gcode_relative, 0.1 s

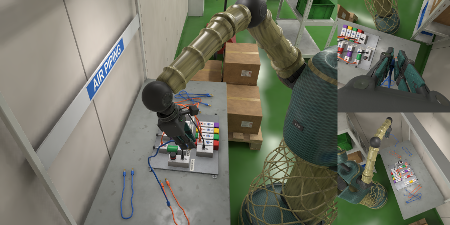R 764 50 453, -38 3 -92, 44 88 -15, 13. Base. Camera 999 589 1078, -24 -73 -64, -94 34 -4

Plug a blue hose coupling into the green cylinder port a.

G91 G1 X0.0 Y0.0 Z0.0 A0.0 B0.0 C0.0 S0.0
